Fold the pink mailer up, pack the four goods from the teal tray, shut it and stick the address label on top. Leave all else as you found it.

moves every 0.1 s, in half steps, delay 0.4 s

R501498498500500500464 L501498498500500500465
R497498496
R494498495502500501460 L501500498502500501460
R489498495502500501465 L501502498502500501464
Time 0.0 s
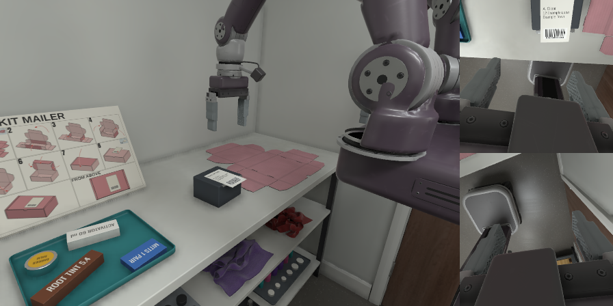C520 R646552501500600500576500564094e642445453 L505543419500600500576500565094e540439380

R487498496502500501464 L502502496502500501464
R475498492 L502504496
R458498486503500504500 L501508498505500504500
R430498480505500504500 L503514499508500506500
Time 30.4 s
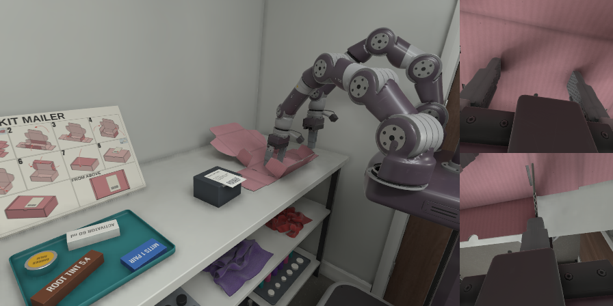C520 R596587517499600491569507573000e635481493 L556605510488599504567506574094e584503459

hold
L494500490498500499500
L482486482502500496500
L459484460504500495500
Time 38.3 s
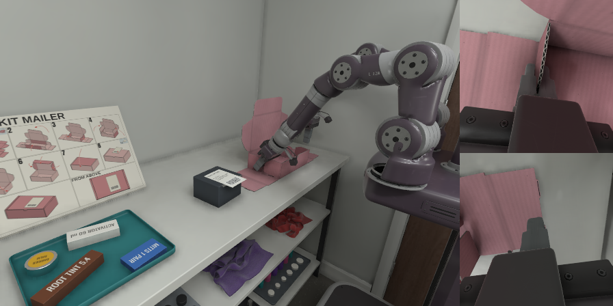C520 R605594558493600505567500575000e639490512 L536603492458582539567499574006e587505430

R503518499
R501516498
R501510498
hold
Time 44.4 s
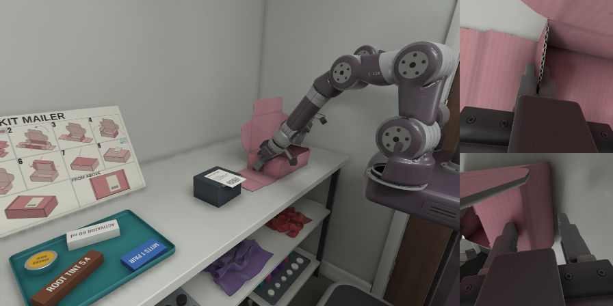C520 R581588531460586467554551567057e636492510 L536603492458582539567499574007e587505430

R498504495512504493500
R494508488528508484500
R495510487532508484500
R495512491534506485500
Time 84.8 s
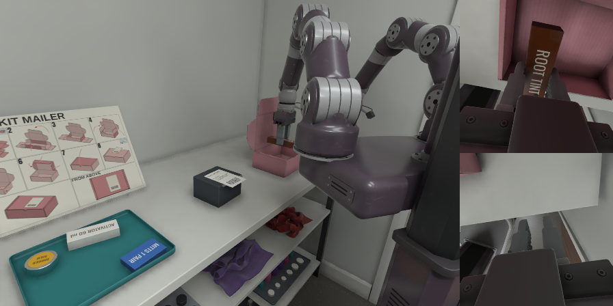C520 R633579528490599509566500575020e644474472 L563579501499600499564502577031e561475450

hold
hold
L490516511
L482536518500498500500
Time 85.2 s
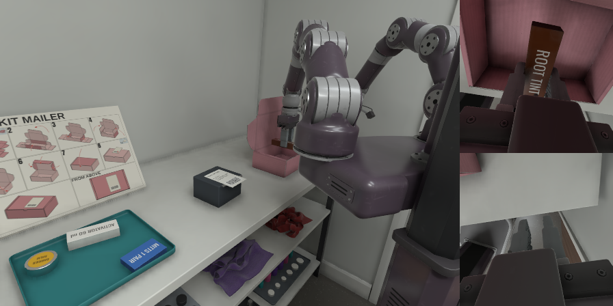C520 R633579528489599509566500575020e644474472 L568583508500600500566500575031e563481454

R498498499 L487556514
L494568504
L499566497
L500554496
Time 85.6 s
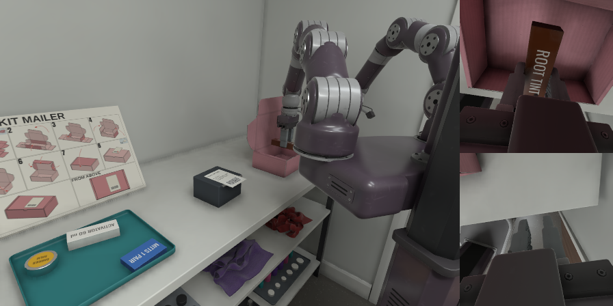C520 R633579528489599509566500575020e644474472 L567584509500600500566500575031e563483455

L499538497502500501500
L501524498
L501512498
L499502497500500500510
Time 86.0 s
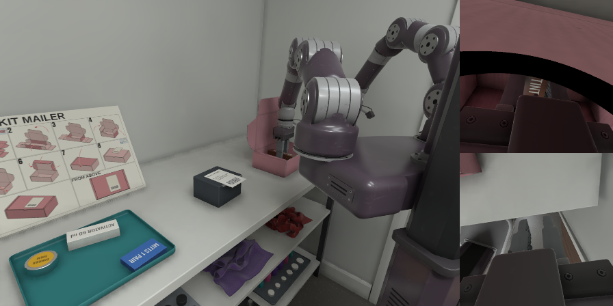C520 R633579528489599509566500575020e644474472 L565598511500600499565500576031e562494460

L499498497500500500509
hold
hold
hold
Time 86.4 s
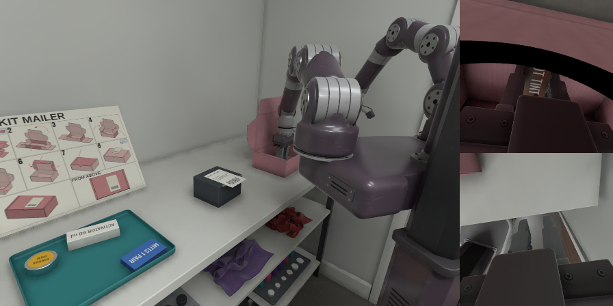C520 R633579528489599509566500575020e644474472 L565605511500600500565500576031e563498461

hold
hold
hold
L498498495
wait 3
L499460497
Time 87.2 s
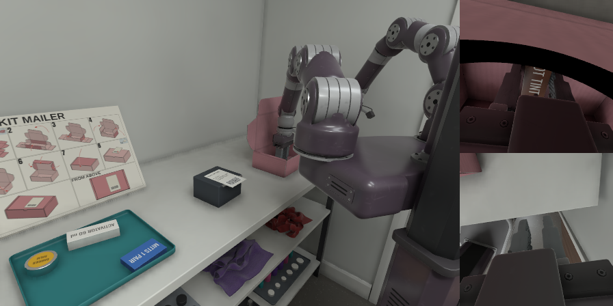C520 R633579528489599509566500575020e644474472 L565605511500600500565500576040e563498461

L499418497
L499402497
L496408494500498500528
L485426471498492499500
L471444441498486499500
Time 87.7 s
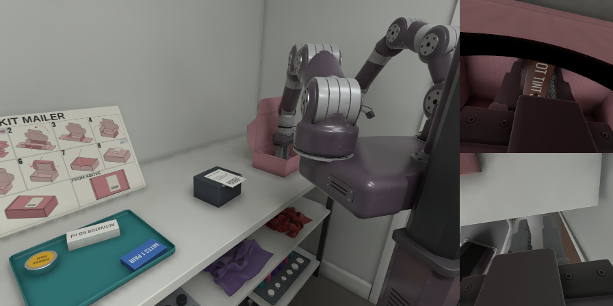C520 R633579528489599509566500575020e644474472 L565601511500600500565500576040e562495460

L451458412500478500500
L434466393500474500500
L422474385498472499500
L416482388497472501500
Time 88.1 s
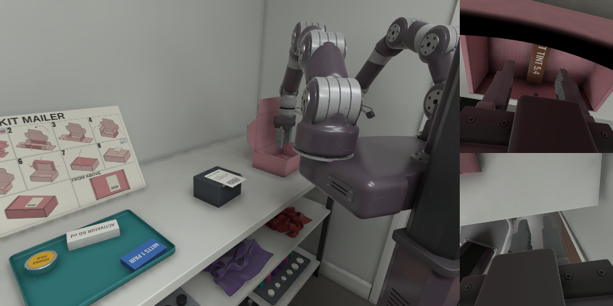C520 R633579528489599509566500575020e644474472 L564583508500600500563500578068e561481454

L411488395497472501500
L408492400497472501500
L401494401497472501500
L399498407497472501500
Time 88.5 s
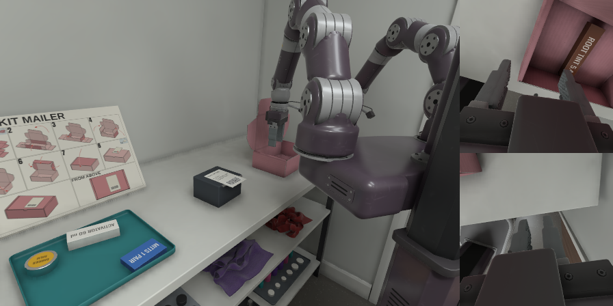C520 R633579528489599509566500575020e644474472 L551575487501600502548498588068e554465440

L395502409497472501500
L393504413497472501500
L392506415496472503500
L392508415498472504500
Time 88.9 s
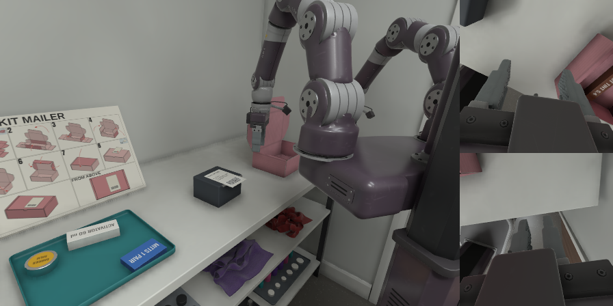C520 R633579528489599509566500575020e644475472 L530573465501600501528498596068e543458428

L392510415498472504500
L392510415496472503500
L391512414496472503500
L393512413498472504500
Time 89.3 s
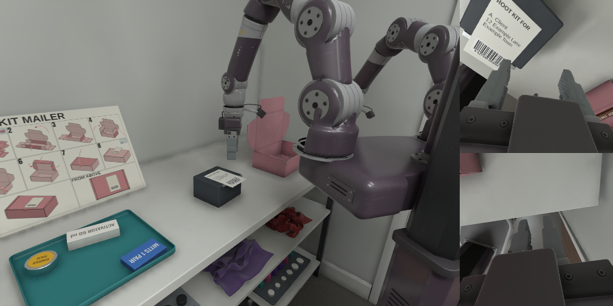C520 R633579528489599509566500575020e644475472 L507575447501600501507499600068e530458418

L396512412499472502500
L395512409499472502500
L398514408498472504500
L399514407496472503500
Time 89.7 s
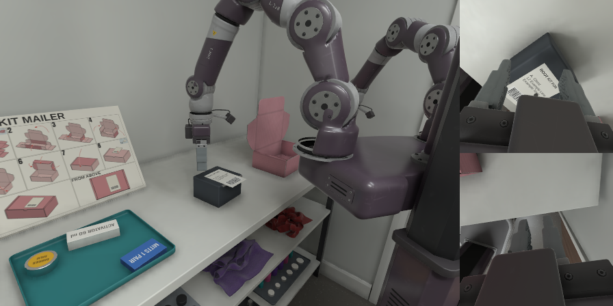C520 R633579528489599509566500575020e644475472 L483577429501600501486499599068e516462409

L402514404496474503500
L405512403498476504500
L406510401499482502500
L413510405499490502500
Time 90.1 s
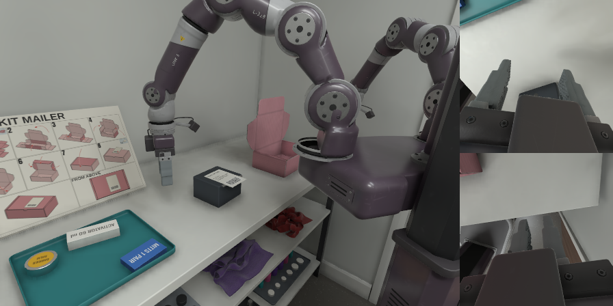C520 R633579528490599509566500575020e644475472 L460580409501600501466499594068e503469398

L447506439498494504500
L484500479
hold
hold
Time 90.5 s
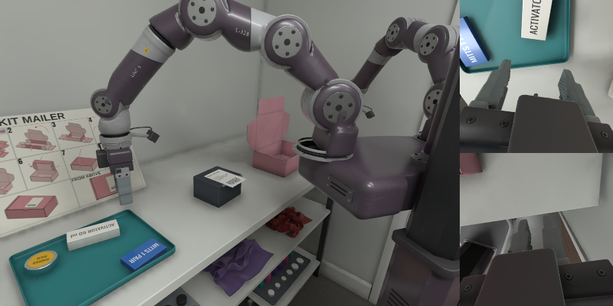C520 R633579528490599509566500575020e643475472 L439583389501600501450500587068e491482387

hold
hold
L487536494500498500493
L478572491500496500491
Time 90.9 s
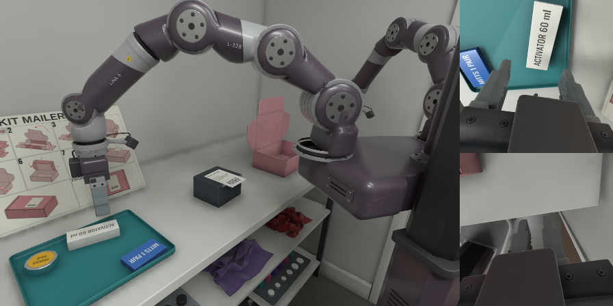C520 R633579528490599509566500575020e644475472 L432584381500600500448500585068e488487383

L481578493500496500500
L491566496
L499546497
L501528498
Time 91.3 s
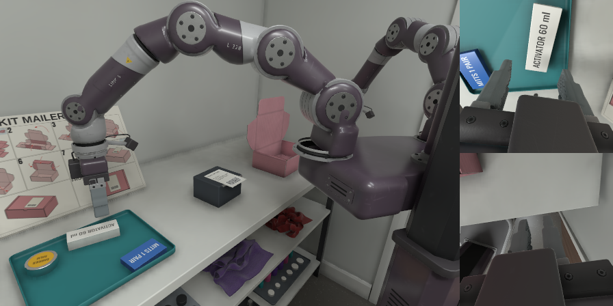C520 R633579528490599509566500575020e643475472 L430588381500600500447500585061e487490382

L503512499
L503504499
hold
hold
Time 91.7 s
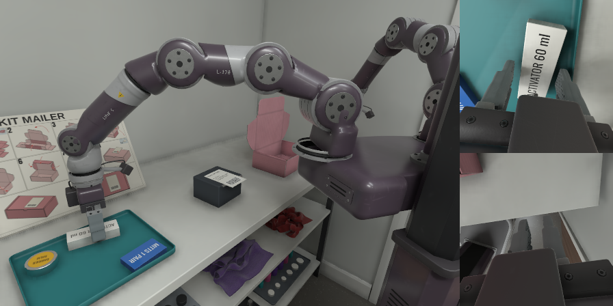C520 R632579528490599509566500575020e644475472 L427603380501600500446501584059e482503382

L503496499500500500476
hold
hold
hold
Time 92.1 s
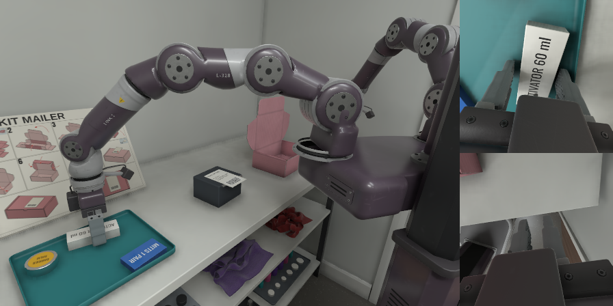C520 R633579528490599509566500575020e644475472 L427605380500600500446500584059e482505382

L501494498
L501482498
L501468498502500501490
L503462499
L503462499
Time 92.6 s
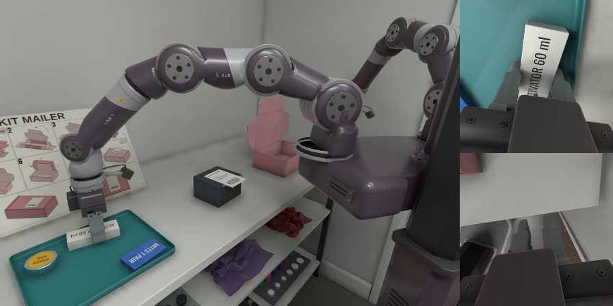C520 R633579528490599509566500575020e644475472 L427605380501600500446500584041e482505382

L503476499
hold
hold
hold
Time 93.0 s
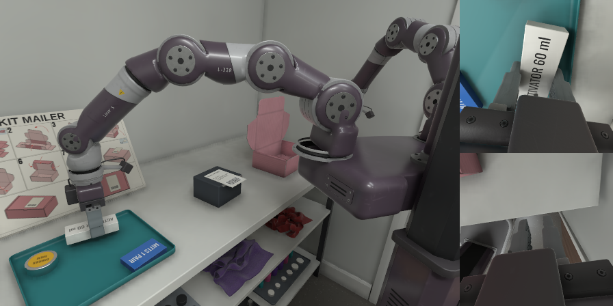C520 R633579528490599509566500575020e644475472 L427599380500600501446500584041e483500382

hold
hold
hold
L504496500
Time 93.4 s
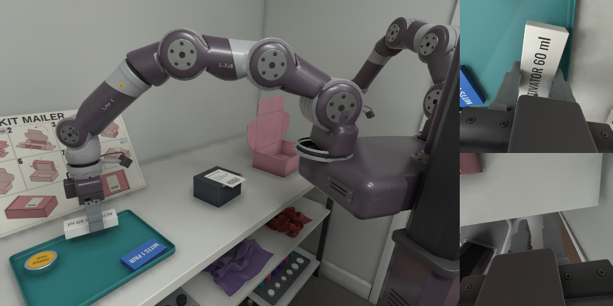C520 R632579528490599509566500575020e644475472 L427597380500600501446500584041e484499382

hold
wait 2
L538470532499510502500
L573446564499522502500
L592440576500528500500
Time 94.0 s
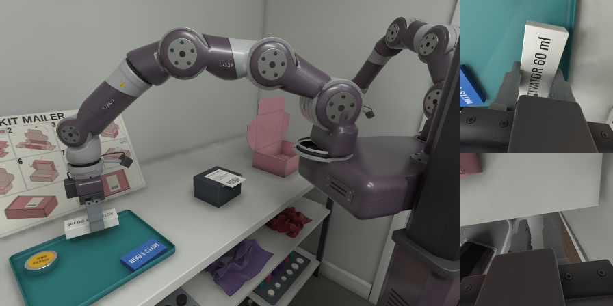C520 R633579528490599509566500575020e644475472 L428596380500600501446500584041e484498382

L596450577501528498500
L596460577502528496500
L596464577502528496500
L598464578501528498500
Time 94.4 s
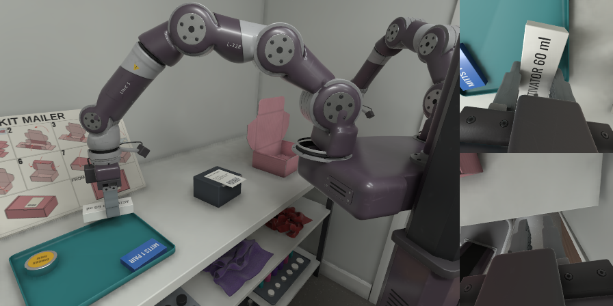C520 R633579528490599509566500575020e644475472 L437590389499600500455499590041e488488386

L600466577501526498500
L603468576501528498500
L601470576501528498500
L601472576501526498500
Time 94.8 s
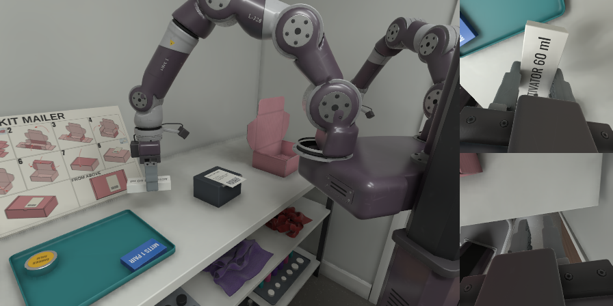C520 R632579528490599509566500575020e643475472 L458581406499600500476500597041e501472396

L601474576502528496500
L601478576502528496500
L602480578501528498500
L602482578501528498500
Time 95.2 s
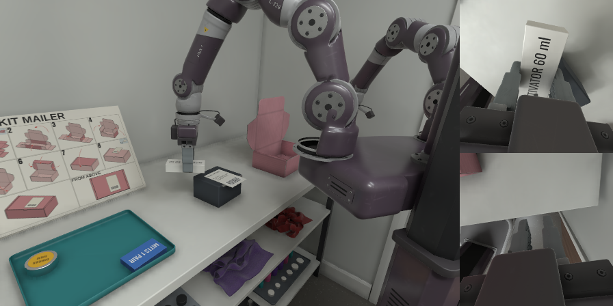C520 R633579528490599509566500575020e643475472 L480575424498600500496500600041e515461405

L600486577502528496500
L601492580502528496500
L599496581502528496500
L600502584502528496500
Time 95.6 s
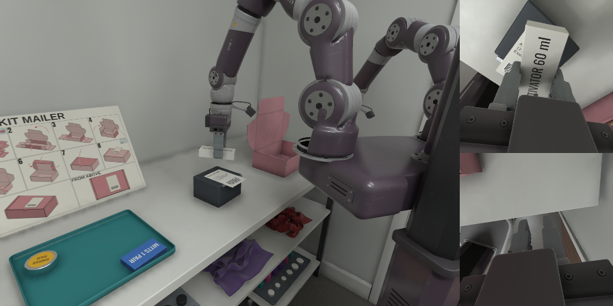C520 R633579528490599509566500575020e643475472 L502570441498600499517501598041e529456412

L597506585504528497500
L592510585504528497500
L591516588501528498500
L590522590501526498500
